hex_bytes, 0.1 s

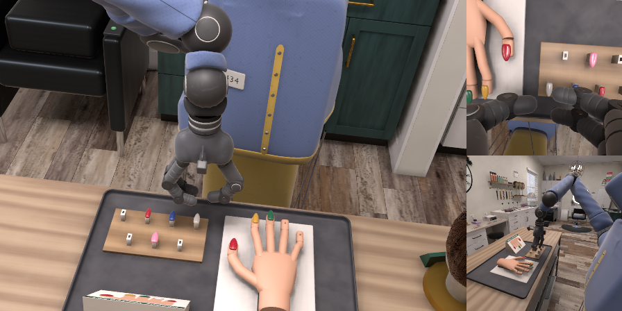R 3 846 810, 2 100 -8, -100 3 8, 18, tips 0 -21 158, 15 19 160, -15 20 160. Base. Camera 936, 5 66 75, 100 -8 0

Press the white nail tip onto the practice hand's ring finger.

80E80F8178047D1805E168008008008008008008008008007FE7FF7FD
